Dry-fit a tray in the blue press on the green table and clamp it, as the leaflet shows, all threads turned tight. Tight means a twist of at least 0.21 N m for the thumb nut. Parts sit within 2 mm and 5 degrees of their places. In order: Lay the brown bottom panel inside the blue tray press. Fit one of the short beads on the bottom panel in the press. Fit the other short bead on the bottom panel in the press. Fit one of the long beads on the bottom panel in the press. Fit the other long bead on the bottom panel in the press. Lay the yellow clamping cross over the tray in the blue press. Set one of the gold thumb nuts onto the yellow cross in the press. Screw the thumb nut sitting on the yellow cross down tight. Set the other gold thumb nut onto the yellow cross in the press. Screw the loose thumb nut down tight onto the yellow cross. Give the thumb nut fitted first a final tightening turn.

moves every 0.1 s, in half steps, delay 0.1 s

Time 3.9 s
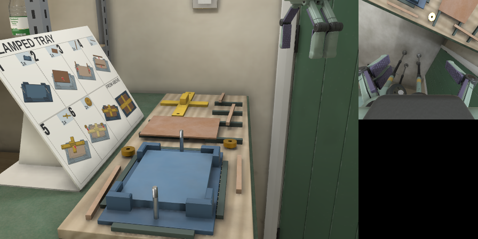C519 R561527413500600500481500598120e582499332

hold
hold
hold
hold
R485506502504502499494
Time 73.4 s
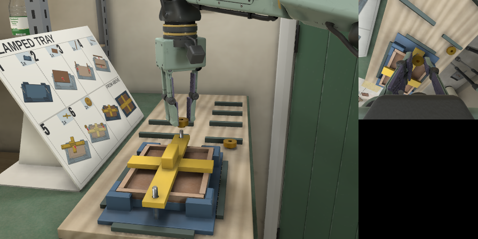C519 R504555411500600500593500536027e564507345

R500510500
R500512500
R500514500
R500514500
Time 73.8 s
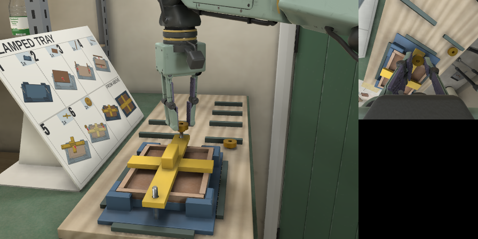C519 R504558411500600500593500536027e564508345

R500510500
hold
R501500498499500502500
hold
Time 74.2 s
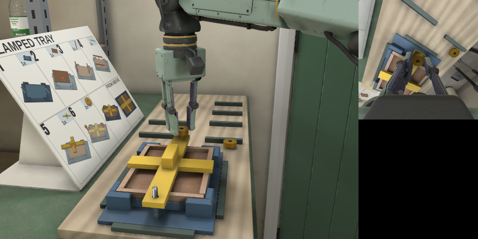C519 R504560411500600500593500536027e564509345

hold
R501500498500550500500
R499500498500598500500
R499500498499622502500
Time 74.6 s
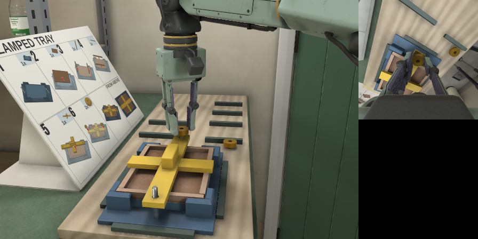C519 R504560411500600500597500524027e564509344

R499500498499624502500
R499500498499628502500
R499500498500626500500e486536498
R498500499500624500500
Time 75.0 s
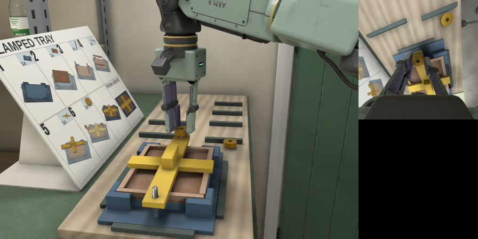C519 R504560411500600500581500441027e562515343

R498500499499624502500
R498500499499626502500e500498500
R498500499500624500500
R498500499498626499500e502496501
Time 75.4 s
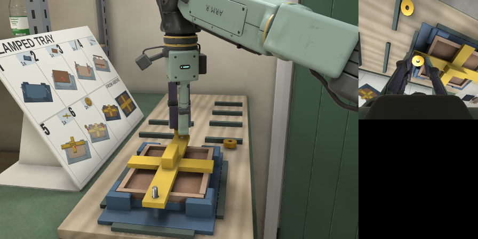C519 R504560411500600500505500400027e560520343

R498500499499626502500e501492502
R498500499499624502500
R498500501499624502500e498506499
R499500502498626499500e501492502
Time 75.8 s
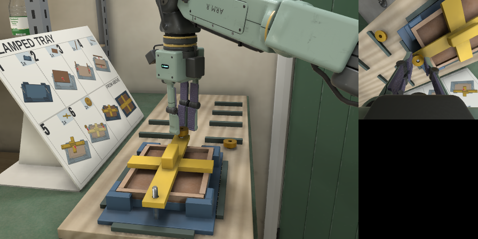C519 R503560411500600500418500442027e560520343

R499500502498624501500
R499500502499626502500e500500500
R500500500500624500500e502496499
R500500500500624500500
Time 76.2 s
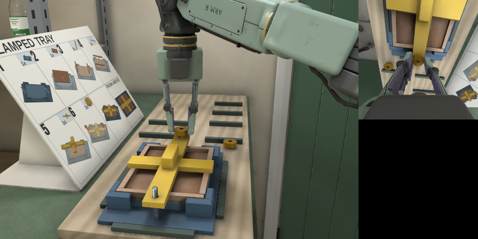C519 R503560411500600500401500516027e560520343

R500500500500626500500e498506499
R500500500500624500500e502496501
R502500501499624502500
R502500501499626502500e500500500
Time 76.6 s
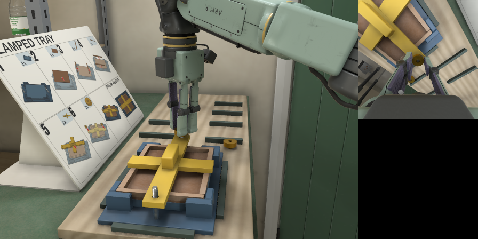C519 R503560411500600500450500586027e560520343

R500500500498624499500e502492501
R501500498498624499500
R501500498498614499500
R501500498498576499500
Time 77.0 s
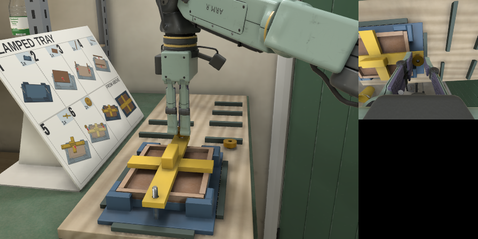C519 R503560411499600500536500593027e560520343

hold
R501500498499506502500
hold
hold
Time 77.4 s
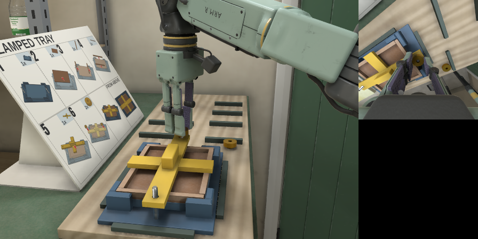C519 R504560411499600500565500576027e559522343

R501502498498500499510
R501502498498500499508
hold
hold
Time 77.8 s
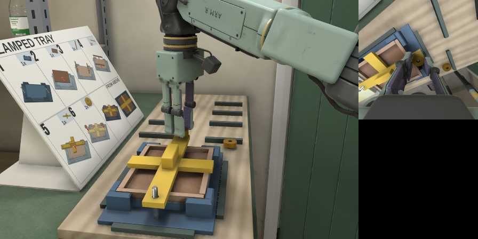C519 R504560411500600500565500576036e559522343

R499498502500490500500
R499498502500450500500
R498500499500406500500
R498500499500384500500
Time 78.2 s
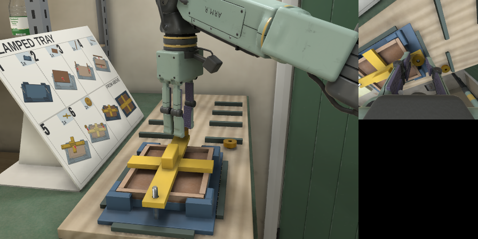C519 R504560411500600500554500584036e559521343

R500500500502378501500
R500500500502378501500e515466500
R501500498500378500500
R500498500500378500500
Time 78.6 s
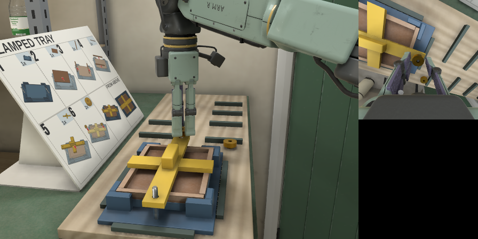C519 R503560411500600500472500596035e561516343

R500500500502378501500
R500500500502376501500e502494499
R501500498500374500500
R500500500500374500500e498506499
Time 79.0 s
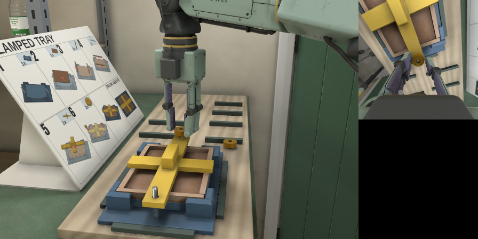C519 R503560411499600500409499541035e563510344

R500500500500376500500e500502500
R500500500502378501500e498504499
R500500500500378500500e501502498
R500500500500376500500
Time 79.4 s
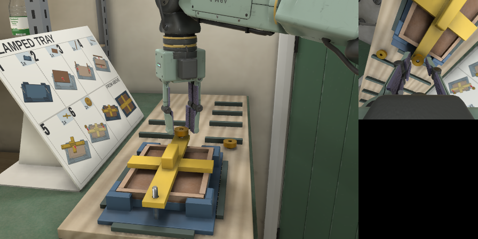C519 R503560411499600500411499455035e563511344

R500500500500378500500e498504499
R500500500500380500500
R500502500502378501500e501504496
R500500500500376500500e500500500
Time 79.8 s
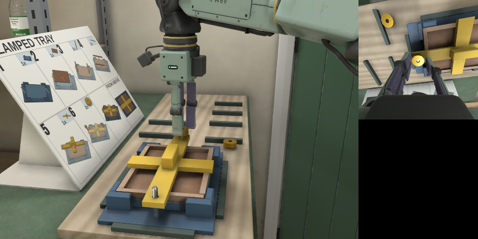C519 R503560411500600500477500403035e563510344

R502500501500376500500e500500500
R500500500500378500500e500502500
R500500500502376501500
R500500500502376501500e499504498
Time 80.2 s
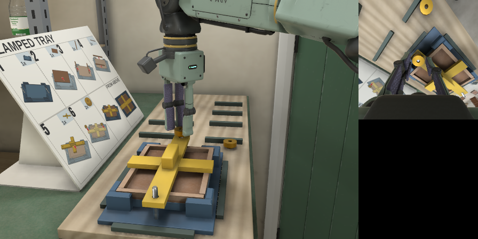C519 R503560411500600500569500428035e564510344

R500498500500376500500e500500500
R500500500500376500500
R500500500500386500487
R500498500500424500500
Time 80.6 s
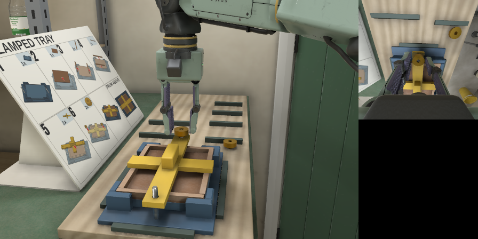C519 R503561411500600500600500495035e564509344

hold
hold
R500500500500500500500
hold
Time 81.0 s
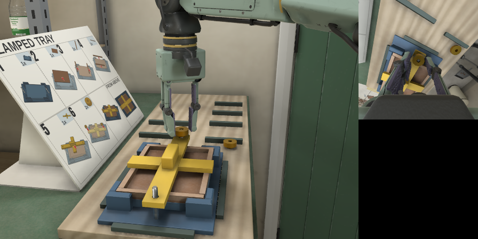C519 R503560411500600499596500528035e565506345

hold
hold
hold
R500500500500500500493
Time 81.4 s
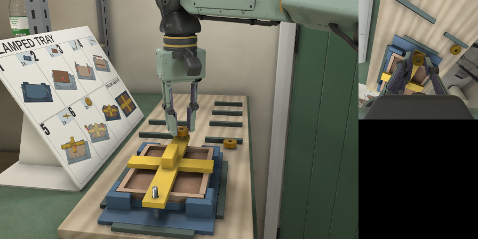C519 R504560411500600499596500529028e565506345

R500500500500508500504
R500500500500548500500
R500500500500594500500
R500500500500620500500
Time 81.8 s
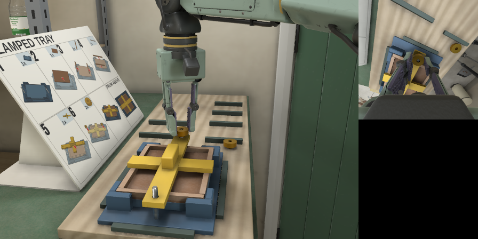C519 R504560411500600499600500507027e564508345

R500500500500622500500
R500500500500624500500e485538494
R500500500500622500500
R500500500500622500500
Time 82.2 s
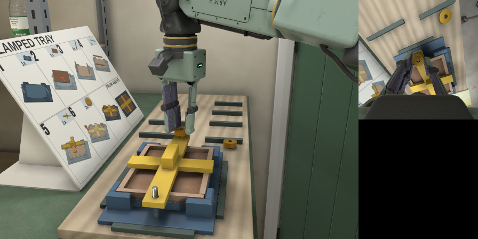C519 R503560411499600500577500436027e562514344

R500500500498622499500
R500500500498624499500
R500500500498622499500e498506499
R501502498500624500500
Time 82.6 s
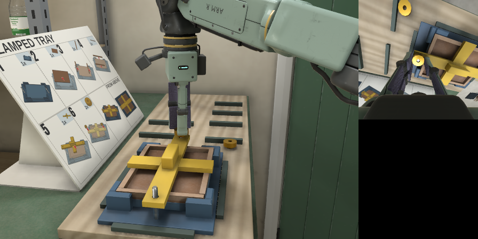C519 R503560411499600500488500401027e560520343

R501502498500622500500
R501502498498624499500e502496501
R500502500498622499500e503486503
R501502498498622499500
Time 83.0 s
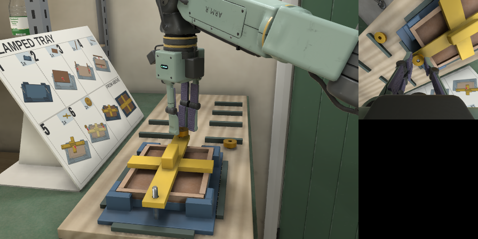C519 R503560411499600500422500437027e560520343

R501502498498622499500e502494501
R501502498500622500500
R499502498500622500500
R498502499498624499500e499498502
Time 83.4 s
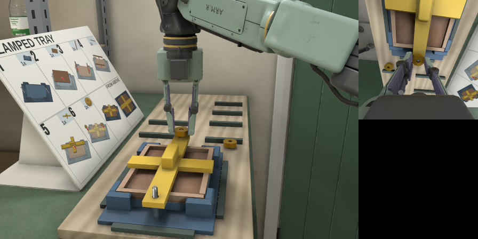C519 R504560411500600500402500518027e560520343

R498502499498624501500e504488501
R498502499499622502500
R498500499500624500500e500500500
R498500499500626500500e502494501
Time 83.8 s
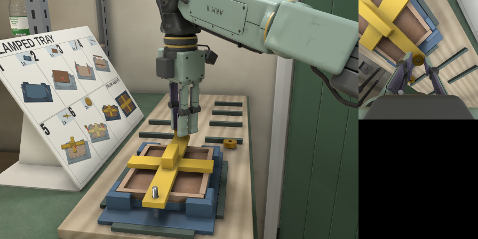C519 R504560411500600500451500587027e560520343

R498500499499624502500
R498500499499620502500
R498500499499614502500
R498500499499576502500
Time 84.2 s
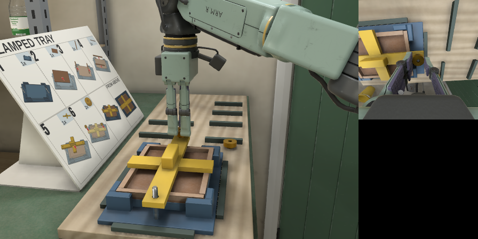C519 R504561411500600500536500593027e559522343

R500500500499530502500
hold
hold
R500500500498500499510
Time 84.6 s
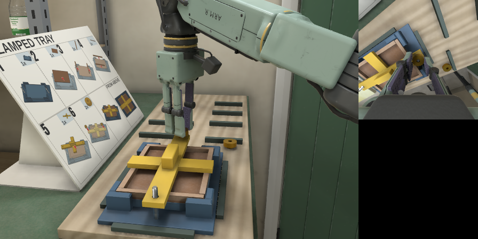C519 R504561411499600500565500576027e559524343

R498500499498500499508
hold
R500500500
R502500501500492500500
